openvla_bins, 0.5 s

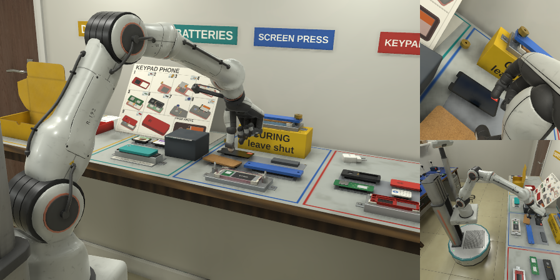R 90 22 1365, -2 96 30, 48 -25 84, 33, tips 23 28 165, 23 102 159, 9 62 105, -14 57 94, -30 55 84. Base. Camera 463, 2 -96 -29

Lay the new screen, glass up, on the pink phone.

128 123 162 128 128 128 57 128 129 126 128 129 128 128 128 128 128 128 128 128 128 128 128 128 128
